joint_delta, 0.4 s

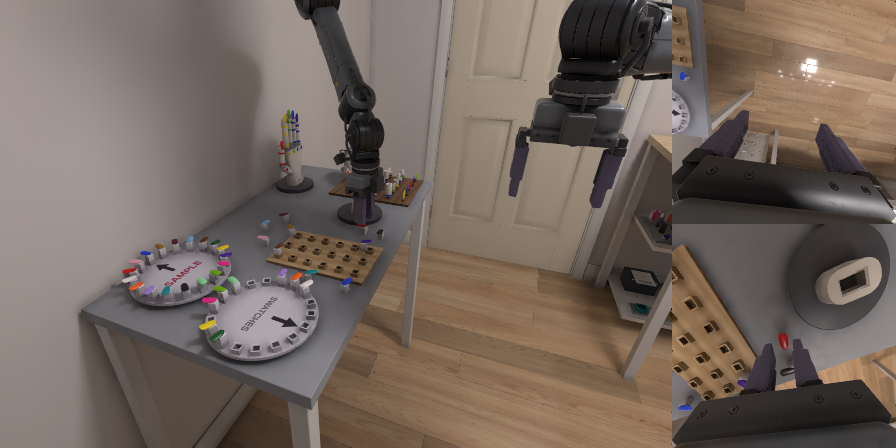R joints -50 38 -33 102 7 -43 -33, -18 -263 52, 0 0 -100, -97 23 0, 26. L joints -3 32 -66 130 45 -103 25, 202 100 265, 0 0 -100, 0 100 0, 94. Torso joints 742. Base. Camera 772 13 477, -81 -36 -47, -40 92 -2

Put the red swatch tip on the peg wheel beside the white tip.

R530471497439489526508474 B500500500
